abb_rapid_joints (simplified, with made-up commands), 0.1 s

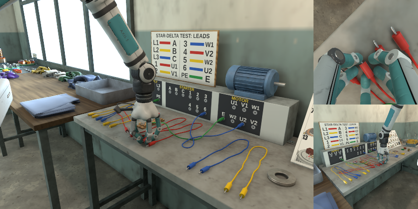R joints -7 45 103 0 32 -7, 582 68 15, 0 0 -100, 97 24 0, 28, tips 0 -22 146, 20 -7 146, 13 18 146, -14 18 146, -21 -7 146. Torso joints 702. Camera 290 -667 403, 40 86 -31, 91 -42 -1
MoveAbsJ [-7.3,45.1,102.9,0.3,31.9,-6.9], v10, fine, tool0;
g_MoveTo 28.2;
Set_thumb [0.0,-22.0,146.2];
Set_index [20.1,-6.8,145.9];
Set_middle [12.8,17.6,146.2];
Set_ring [-13.6,18.0,146.3];
Set_little [-20.5,-6.7,146.2];
Set_torso [701.5];

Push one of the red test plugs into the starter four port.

MoveAbsJ [-7.4,45.0,103.0,0.2,31.8,-6.9], v10, fine, tool0;
g_MoveTo 25.5;
Set_thumb [0.0,-20.6,146.6];
Set_index [18.6,-6.3,146.4];
Set_middle [11.3,15.6,146.2];
Set_ring [-11.6,16.0,146.3];
Set_little [-18.5,-6.2,146.7];
